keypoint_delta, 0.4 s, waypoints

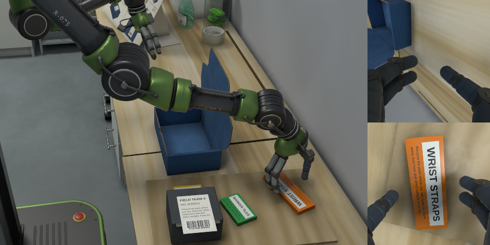R 306 869 931, 10 98 -18, -88 0 -48, 81, tips 0 -50 145, 12 48 147, -12 48 147. L -73 789 1450, 40 68 -61, -15 71 69, 30, tips 0 24 145, 12 -23 147, -12 -23 146. Base. Camera 922, 2 60 80, 100 -3 0

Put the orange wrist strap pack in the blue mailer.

R502528500488500493512500507t500508500i500495500m500492500 L500500499498504504500498498t500500500i500500500m500499500 B500499500
